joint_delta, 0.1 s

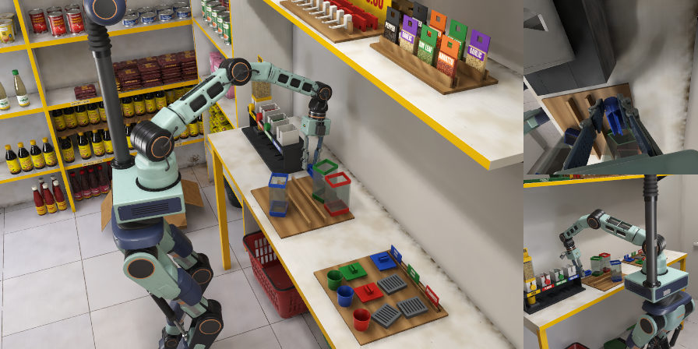R joints -28 63 -22 59 12 74 92, 600 140 70, -18 -20 -96, 97 13 -21, 30. Torso joints 370. Base. Camera 46 -1568 1226, 17 81 -56, 97 -23 -3

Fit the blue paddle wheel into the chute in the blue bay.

R495491499510495494491492
